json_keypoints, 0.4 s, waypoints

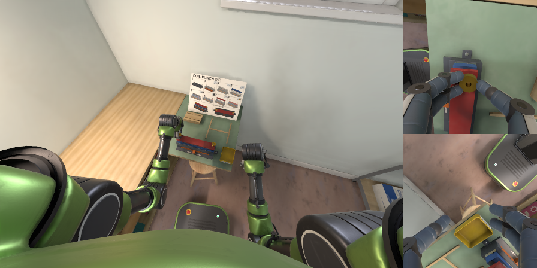R 409 -218 157, 0 0 -100, -71 70 0, 58, tips 0 -38 145, 12 37 147, -12 37 146. L 572 216 113, 0 0 -100, 99 -17 0, 18, tips 0 18 145, 12 -17 147, -12 -17 146. Base. Head 7 57. Camera 102 9 876, 54 7 -84, 12 -99 0
{"right": {"points": [409.1, -218.1, 277.4, 436.7, -245.6, 157.5, 381.4, -191.1, 157.3], "thumb": [0.0, -38.0, 145.1], "index": [11.5, 36.8, 146.7], "middle": [-11.5, 36.6, 146.2]}, "left": {"points": [571.5, 215.6, 232.6, 590.4, 212.9, 112.6, 553.0, 219.3, 112.6], "thumb": [0.0, 17.8, 145.3], "index": [11.5, -17.3, 146.6], "middle": [-11.5, -17.3, 146.4]}, "base": [0.0, 0.0, 0.000], "head": [0.124, 0.996]}

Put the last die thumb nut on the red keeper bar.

{"right": {"points": [408.9, -218.0, 277.5, 436.7, -245.7, 157.6, 381.2, -191.0, 157.4], "thumb": [0.0, -38.3, 145.2], "index": [11.5, 37.1, 146.7], "middle": [-11.5, 36.9, 146.2]}, "left": {"points": [570.9, 216.5, 227.8, 582.2, 214.1, 107.8, 560.0, 218.8, 107.8], "thumb": [0.0, 9.1, 142.2], "index": [11.5, -9.6, 143.8], "middle": [-11.5, -11.1, 144.2]}, "base": [0.0, -0.1, 0.000]}
